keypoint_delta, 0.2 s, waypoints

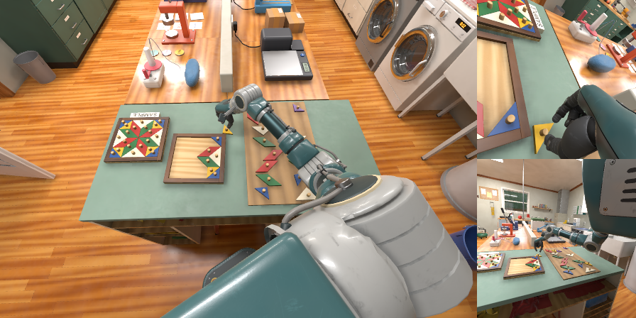R -55 639 532, 1 100 -1, -73 1 68, 11, tips 15 29 124, 15 65 125, 6 44 75, -10 40 66, -21 39 60. Base. Head -32 60. Camera 694, 0 87 49, 100 0 0

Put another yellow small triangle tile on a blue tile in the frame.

R502505502503499498496499504t500500500i499500500m500500500r500500500l500500500 B500500500
